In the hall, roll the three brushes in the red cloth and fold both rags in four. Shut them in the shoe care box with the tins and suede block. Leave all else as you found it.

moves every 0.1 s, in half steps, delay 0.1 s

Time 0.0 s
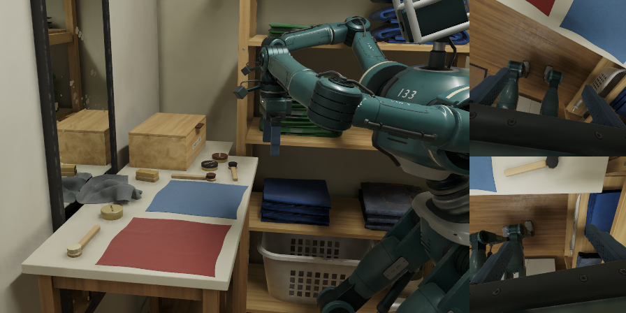C517 R530585641499600500490500600110e600519666 L523585541499600500490500600110e546542471

hold
B504502498
B513506492
B526512483
B539517475
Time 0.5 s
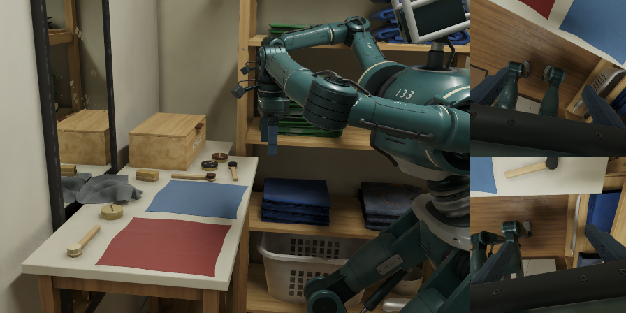C517 R527585640499600500493500600110e598519664 L519584541499600499493500600110e540542470

B549521469
B556524466
B558525464
B556524465
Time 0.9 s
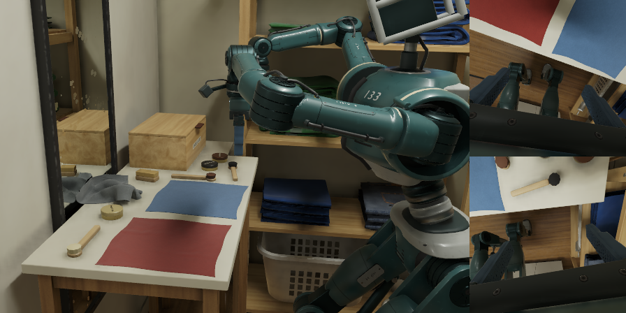C517 R515585638499600500502500600110e588519655 L497585540499600500502500600110e512542468

B551522467
B543518472
B533514479
B520509488
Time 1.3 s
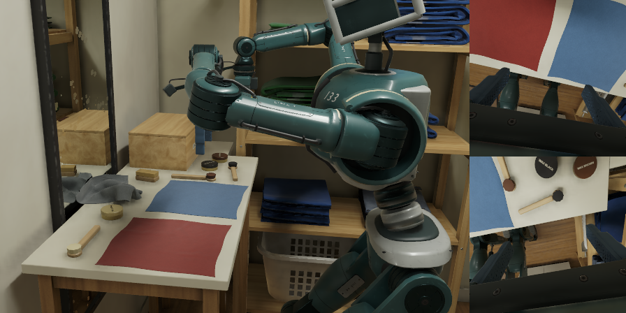C517 R505585637499600500511500599110e579519649 L478585541500600500511500599110e487542468

hold
hold
hold
hold
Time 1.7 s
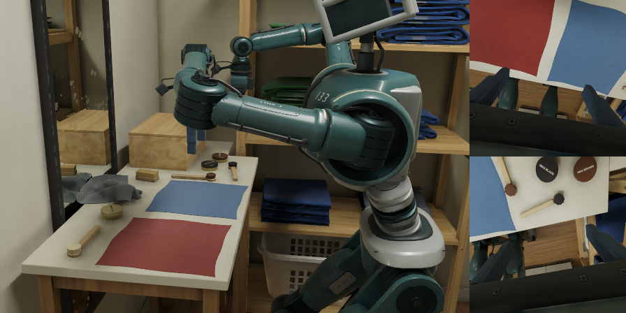C517 R505585637499600500511500599110e578519648 L477585541499600500512500599110e485542468

hold
hold
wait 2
R502502502500498500500
R506502507500494500500
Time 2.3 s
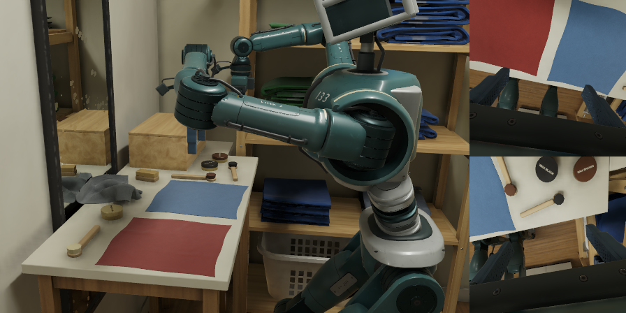C517 R504585637499600500511500599110e578519648 L477585541499600500512500599110e485542468

R511506514498490500500
R515510521498484502500
R518516525498478502500
R521520524498472500500
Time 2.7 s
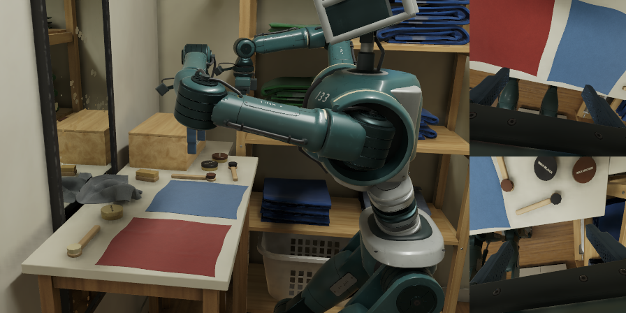C517 R507587641498600499500501600110e583524650 L477585541499600500512500599110e485542468

R521524522496466501500e526544517
R520530518496458501500e525556519
R515536513497452503500e518560519
R511542506497448503500e514564517
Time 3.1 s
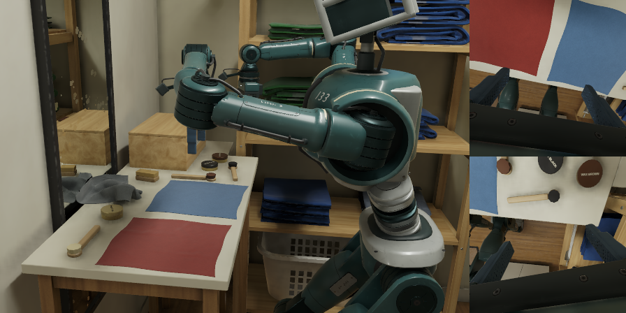C517 R512593645497600496471504596110e587534654 L477585541499600500512500599110e485542468

R505542497497444503500e501564516
R498542490496438501500e493564516
R489540486498434502500e483562514
R481538479500432502500e476558513
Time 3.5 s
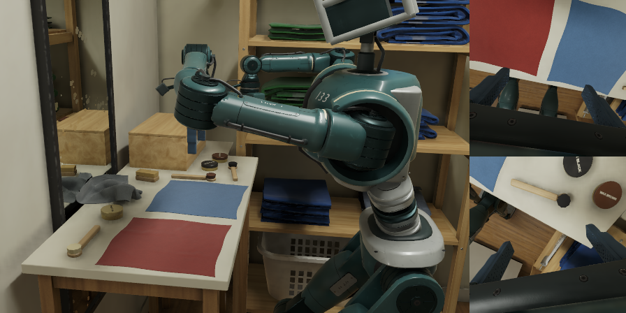C517 R511602644498600492433505574110e587548657 L477585541499600500511500599110e485542468

R479532476500434502500e468550511
R476526474503434503500e465540509
R474520475505436503500
R474514475507442503500
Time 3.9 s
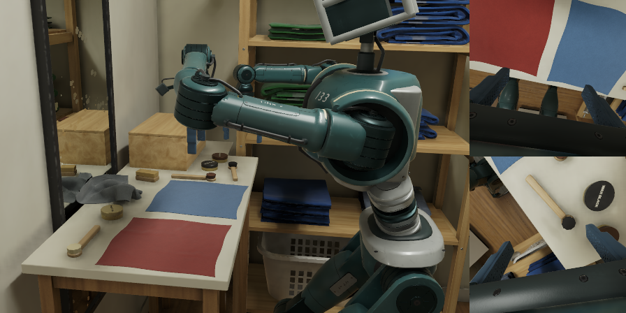C517 R507608639500600494406502534110e579557658 L477585541499600500511500599110e485542468

R475508477506448501500e464520502 Le502500500
R475504481506456501500e468514503
R479500486507464503500e474508501
R486502491504474501500e482506502
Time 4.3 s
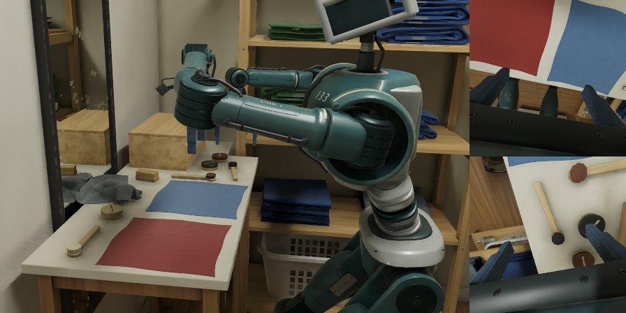C517 R502610635500600499400500502110e572560658 L477585541499600500511500599110e485542468

R491500494502484502500e488500501
R495500497502492500500
hold
hold
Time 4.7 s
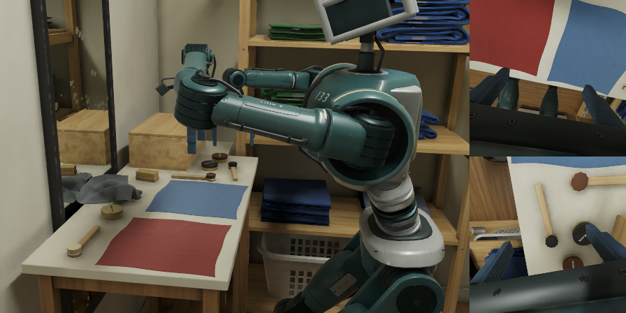C517 R501610634500600500400500493110e570560658 L477585541499600500511500599110e485542468

hold
hold
L493504497500496500500
R500504500500500500493 L486510493500490500492
R500508500 L474516485502480502500
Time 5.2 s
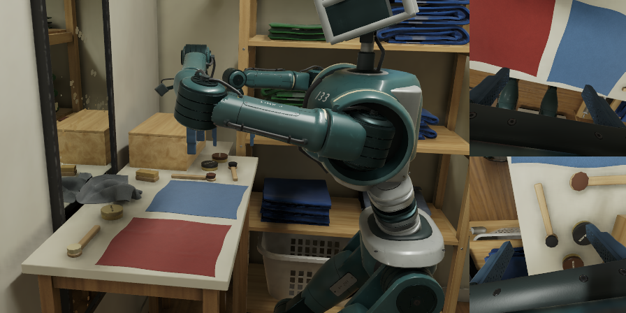C517 R501610634500600500400500494105e570561658 L476586540499600500508500600108e485543467

R502510500500500500492 L463522479503474503489
R502510500 L456526475503470503500
R500510500500500500494 L454528475504468501493
R498512500 L453528473505466503500
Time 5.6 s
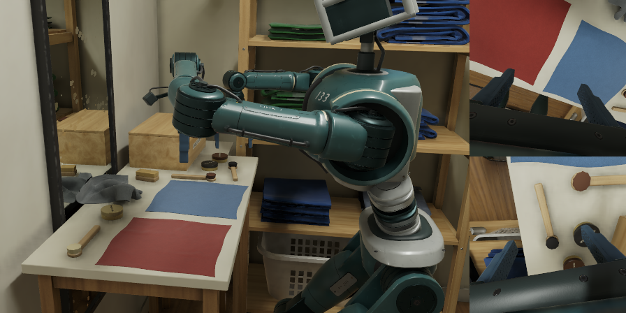C517 R501612634500600500400500494091e571561658 L467591536497600502487498599090e485546462

R500512500500500500494 L453528473503466503494
R500510500 L451528473503466503500
R500510500500500500493 L452528475503466503494
R500512498 L454528475503466503500
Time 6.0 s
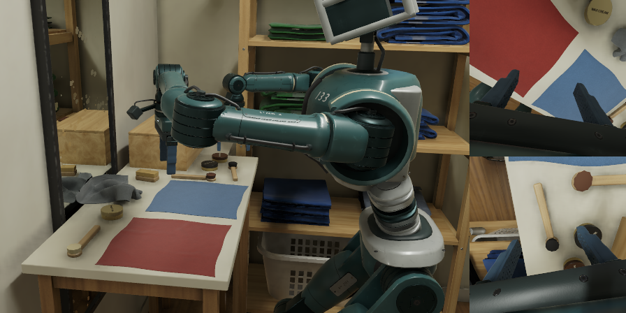C517 R501614634500600500400500494078e571561658 L457597530495600503463495593078e485549458

R500512500500500500494 L454528475505466503493
R500512500 L453530473505466503500
R500512500500500500494 L453530473502468502494
R500512500 L451528473502468502500
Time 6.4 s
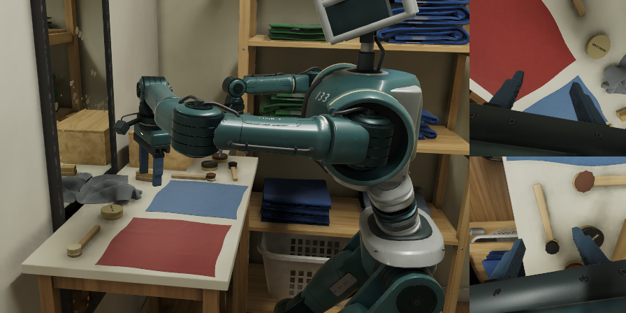C517 R501617634500600500400500494066e571561658 L448603524492600504442492581065e485552455

R500510500498500500494 L452528475503466503494
R500510500 L453528473503466503500
R502512500500500500494 L453528473505466503494
R500512500 L453528473505466503500
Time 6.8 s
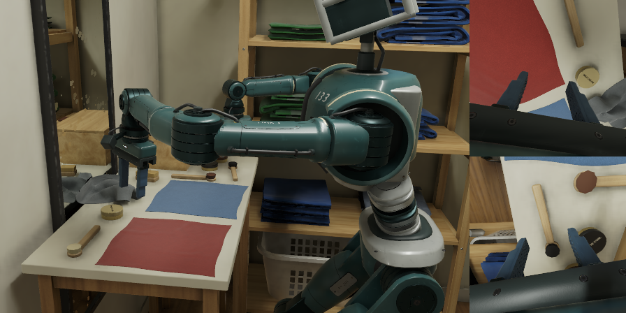C517 R501619634500600500400500494054e571562658 L438609519489599504424489564053e485555454

R500512500500500500494 L454530475503466503493
R500512500 L454528475503468503500
R500512500500500500494 L454528475503468503494
R500510500 L451528473503466503500
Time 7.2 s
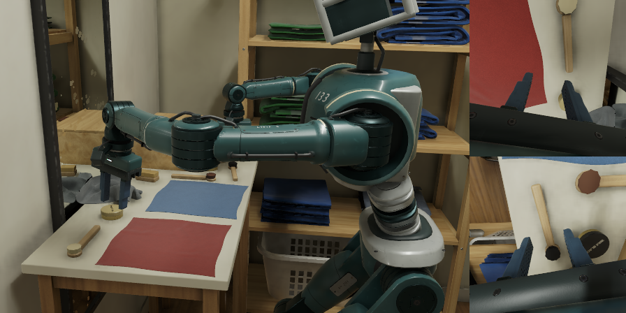C517 R501622634500600500400500494042e571562658 L428615513486599503411486543040e485559455

R500510500500500500493 L452528475503466503494
R500512500 L456526477505468503500
R500510500 L461524478503472503500
R502508500 L470518482502478502500
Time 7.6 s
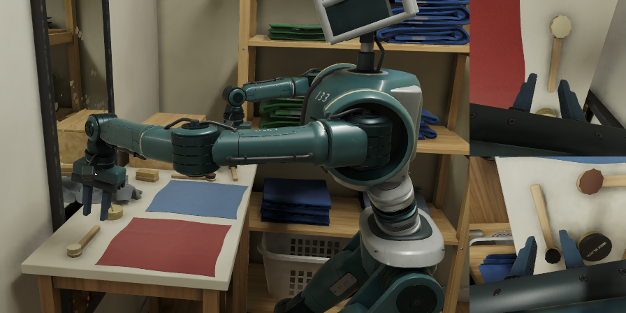C517 R501624634500600500400500494035e571562658 L418621508484599502404483521034e484562458

L481512490500486502500
R500502500 L491506496500494502500
hold
hold
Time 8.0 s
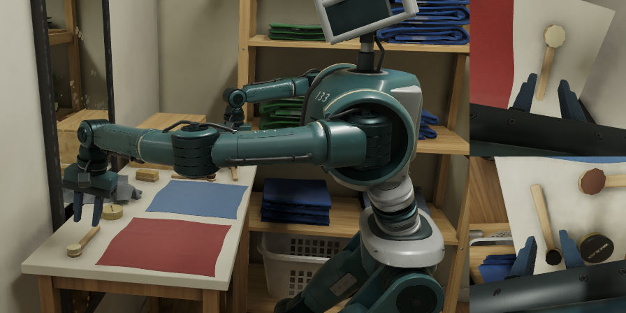C517 R501625634500600500400500494035e571562658 L416622506483598502403482515034e484563459

hold
R500506500 L500508500500500498500
R500514500500500500497 L498518498501498496497
R500524500 L498532498500498492500
R502530500 L498536498498498492500
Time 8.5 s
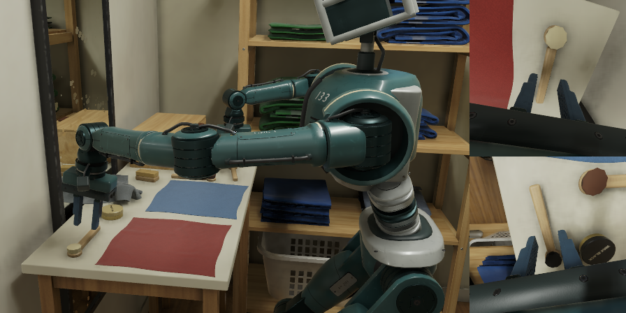C517 R501627634500600500400500494032e570563658 L415626506486599502402486514031e484565462

R502528500 L498534500498498492500
R500520500500500502500 L498524500
R500510500 L500512500502500498500
L500504500
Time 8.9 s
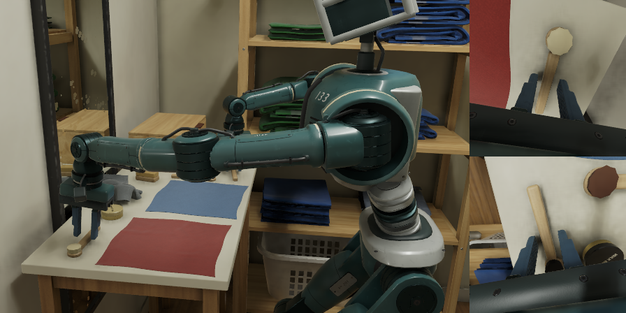C517 R501632634499600500400499494032e570564658 L415631506490599501401489513031e484567466

hold
hold
L500502500
L500504500
L500506500
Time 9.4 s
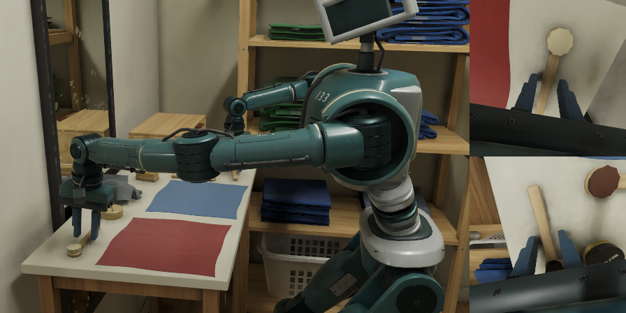C517 R501632634499600500400499494032e570564658 L415632506490599502401490513031e484568466

L500506500
L500506500
L500506500
L500506500
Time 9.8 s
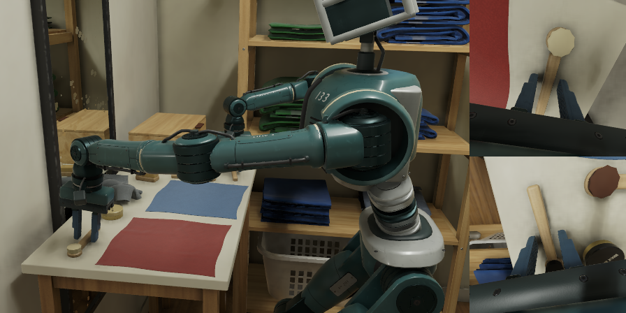C517 R501632634499600500400499494032e570564658 L415633506490599502401490513031e484568467

L500506498
L500506498
L500506500
L500506500
